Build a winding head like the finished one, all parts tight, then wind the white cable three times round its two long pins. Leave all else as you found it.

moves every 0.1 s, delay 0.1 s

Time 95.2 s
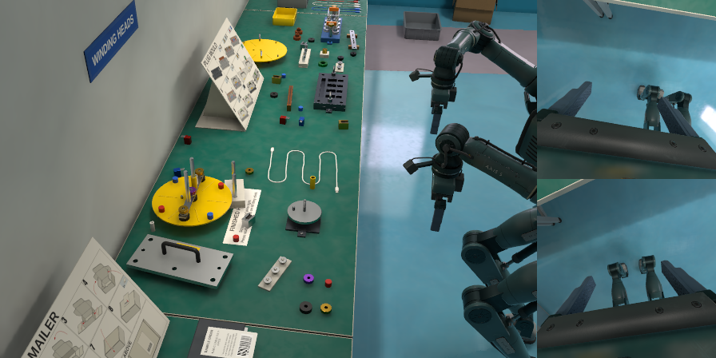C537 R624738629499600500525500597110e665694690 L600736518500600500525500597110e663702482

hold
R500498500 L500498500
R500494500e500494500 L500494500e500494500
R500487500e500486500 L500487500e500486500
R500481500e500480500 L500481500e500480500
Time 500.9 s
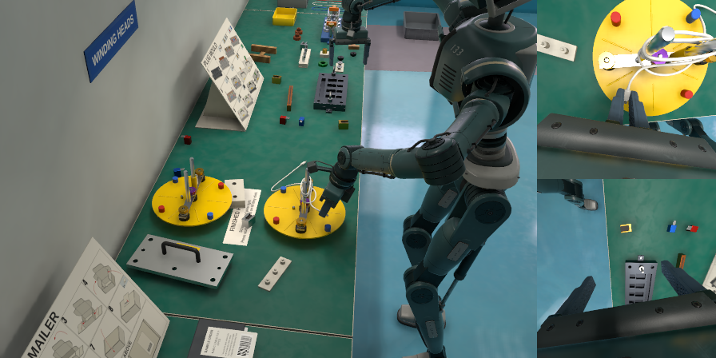C537 R567731717500600500400500491110e636667743 L535767554470595513543501590010e586677491

L503521517505500509500
L502512510503500506500
L500504504
hold
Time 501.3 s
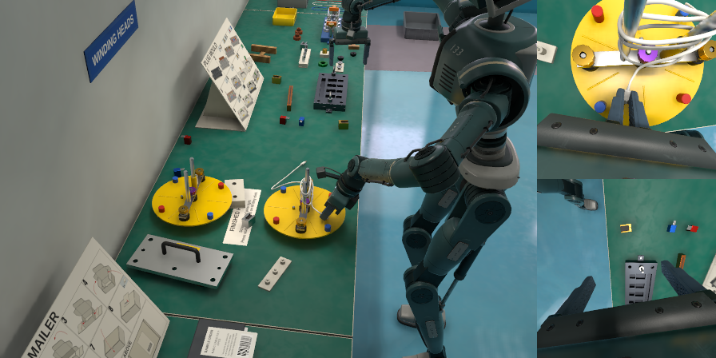C537 R567731717500600500400500491110e636667743 L536774560460590519543500590010e585683492

L500500500
L500500500500500500516
hold
hold
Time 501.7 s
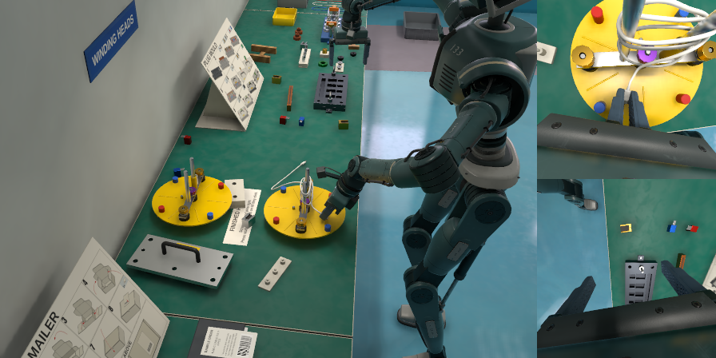C537 R567731717500600500400500491110e636667743 L536774560460590519543500590014e585684492

hold
L501498499
L507485497
L513470494
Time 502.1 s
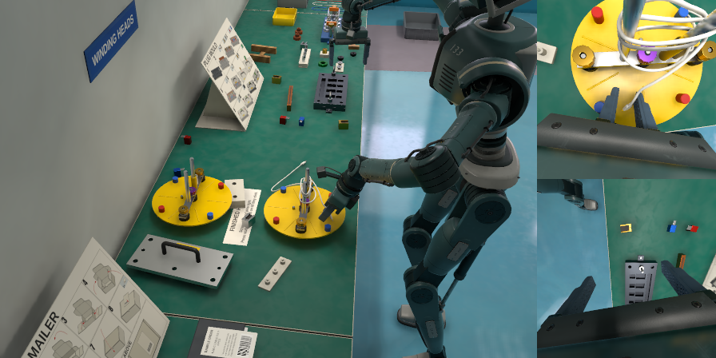C537 R567731717500600500400500491110e636667743 L536773560460590519543500590026e585683492

L515459489500497499500
L515455484501492496540
L510455478501482493540
L504458473502473490540
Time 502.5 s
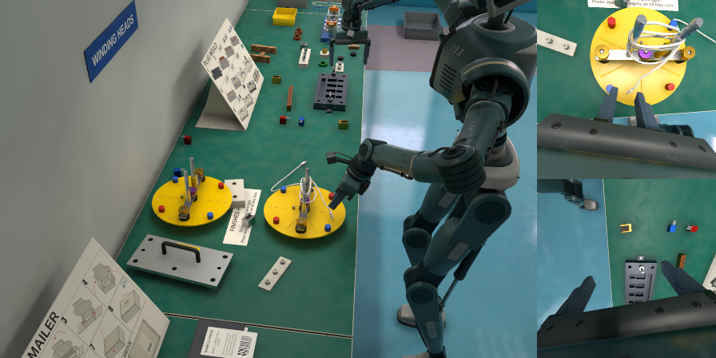C537 R567731717500600500400500491110e636667743 L542756554462591517536498593034e596678485

L499464470502468488540
L496469470503466487540
L494472470503465487540
L494473470503465487540
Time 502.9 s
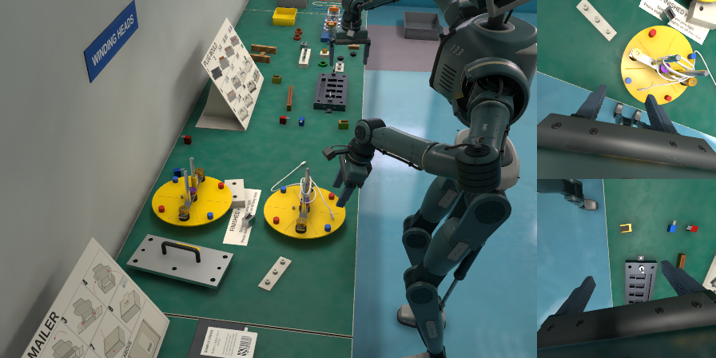C537 R567731717500600500400500491110e636667743 L542739541475597504483492598074e603675482

L494473471502465487536e498492502
L495473472502465487500e495490503
L495473473502466488500
L496477476502470489500
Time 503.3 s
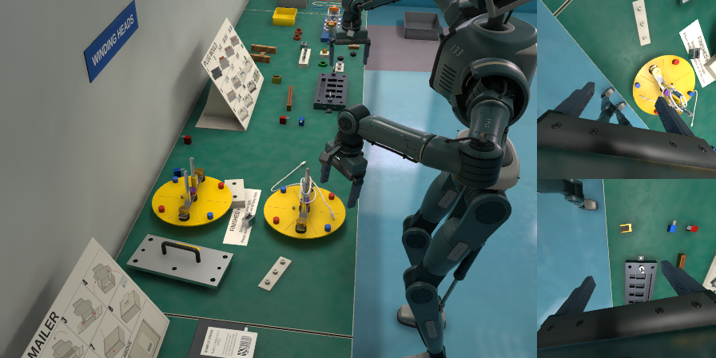C537 R567731717500600500400500491110e636667743 L540729530491600500441495581106e603672482

L497485485501481493500
hold
hold
hold
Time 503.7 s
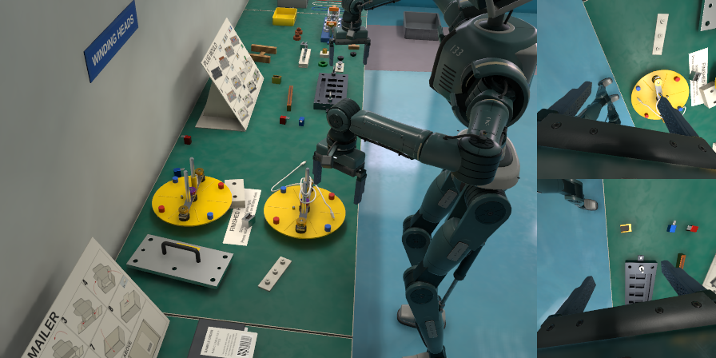C537 R567731717500600500400500491110e636667743 L539724525500600500424500565110e601671483

hold
hold
hold
hold
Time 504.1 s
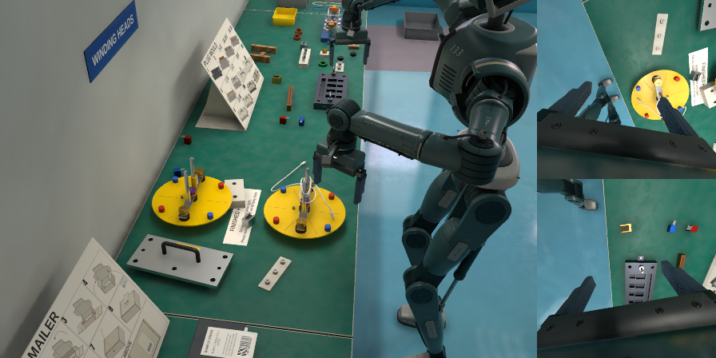C537 R567731717500600500400500491110e636667743 L539724525500600500425500566110e601671483

hold
hold
hold
hold
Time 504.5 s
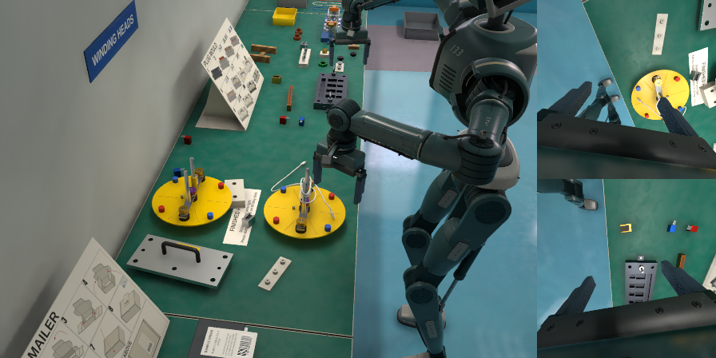C537 R567731717500600500400500491110e636667743 L539724525500600500425500566110e601671483

done
